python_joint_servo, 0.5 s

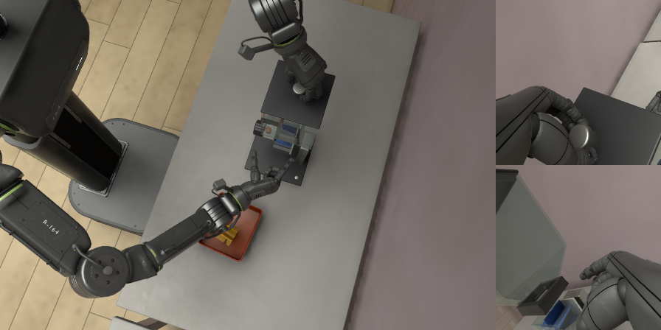R joints 65 29 -106 77 75 25 73, 571 34 198, -4 97 -23, 99 7 12, 56, tips 13 -8 104, 13 86 105, 5 37 62, -9 33 56, -18 33 50. L joints 104 43 -95 97 82 -62 33, 588 132 409, -1 0 -100, -91 42 1, 21, tips 13 -21 105, 20 -54 105, 5 -55 105, -9 -36 47, -18 -35 42. Torso joints 844. Base. Camera 601 -261 1251, -8 24 -97, 95 30 0
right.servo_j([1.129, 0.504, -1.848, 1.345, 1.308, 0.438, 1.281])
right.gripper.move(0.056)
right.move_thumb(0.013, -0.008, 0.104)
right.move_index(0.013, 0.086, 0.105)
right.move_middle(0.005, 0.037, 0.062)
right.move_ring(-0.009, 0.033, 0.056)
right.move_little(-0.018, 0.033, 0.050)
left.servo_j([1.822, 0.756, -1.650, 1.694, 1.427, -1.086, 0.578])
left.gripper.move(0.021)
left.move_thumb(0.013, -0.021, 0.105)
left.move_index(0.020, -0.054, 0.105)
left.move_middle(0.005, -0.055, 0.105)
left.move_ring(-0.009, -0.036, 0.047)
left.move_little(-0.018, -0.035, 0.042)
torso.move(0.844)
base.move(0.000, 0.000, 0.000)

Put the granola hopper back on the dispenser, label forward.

right.servo_j([1.080, 0.351, -1.795, 1.217, 1.441, 0.406, 1.301])
right.gripper.move(0.053)
right.move_thumb(0.013, -0.004, 0.104)
right.move_index(0.013, 0.082, 0.105)
right.move_middle(0.005, 0.036, 0.063)
right.move_ring(-0.009, 0.034, 0.055)
right.move_little(-0.017, 0.033, 0.050)
left.servo_j([1.808, 0.717, -1.653, 1.695, 1.395, -1.079, 0.627])
left.gripper.move(0.006)
left.move_thumb(0.013, -0.032, 0.102)
left.move_index(0.019, -0.048, 0.103)
left.move_middle(0.005, -0.051, 0.103)
left.move_little(-0.018, -0.035, 0.043)
